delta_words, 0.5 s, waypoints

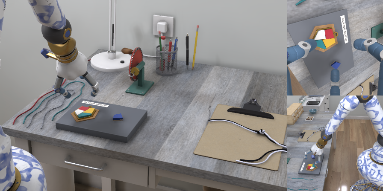R -179 608 1264, 14 87 48, 86 -35 38, 71, tips 0 -43 146, 38 22 146, -38 22 146. Base. Camera 1483, 0 45 89, 100 -1 0

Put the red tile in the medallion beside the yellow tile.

done
